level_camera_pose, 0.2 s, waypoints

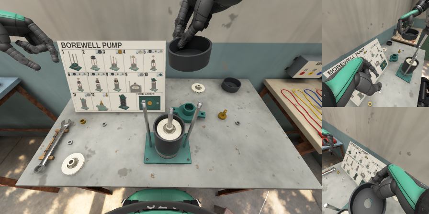R 46 132 310, -40 91 -14, -37 -2 93, 0, tips 15 39 123, 23 49 124, 6 49 124, -10 43 56, -22 42 51. L -287 165 281, 44 84 -32, -58 -1 -82, 16, tips 15 -25 124, 16 -69 126, 6 -43 74, -10 -40 66, -22 -40 59. Base. Head 0 45. Camera 474, 0 78 63, 100 0 0
R512533328460591486463498593000t500500500i500500500m500500500r500500500l500500500 L428541320544584468442499418016t500500500i500500500m500500500r500500500l500500500 B500500500 E500500

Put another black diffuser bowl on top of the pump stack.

R505538316459588475448500586000t508549464i492474483m497474481
